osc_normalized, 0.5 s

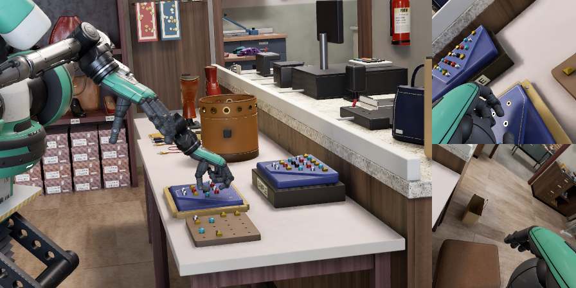R 408 -126 329, 0 0 -100, 100 0 0, 96, tips 15 -12 123, 21 106 124, 4 106 125, -13 107 122, -28 104 102. L 444 472 52, 0 -1 -100, -95 -32 1, 14, tips 18 -26 109, 18 -66 108, 6 -44 74, -10 -41 66, -21 -39 60. Camera 791 -1491 590, -17 97 -20, 99 16 -6

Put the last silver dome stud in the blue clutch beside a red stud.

[0.002, -0.002, 0.000, 0.000, 0.000, -0.002, -1.00, 0.000, 0.000, 0.000, 0.000, 0.000, 0.000, 0.000, 0.000, 0.000, 0.000, 0.000, 0.000, 0.000, 0.000, 0.000, -0.112, -0.650, -0.002, 0.004, -0.002, -0.013, 0.74, -0.004, -0.005, -0.011, 0.000, 0.000, 0.000, 0.000, 0.000, 0.000, 0.000, 0.000, 0.000, 0.000, 0.000, 0.000]
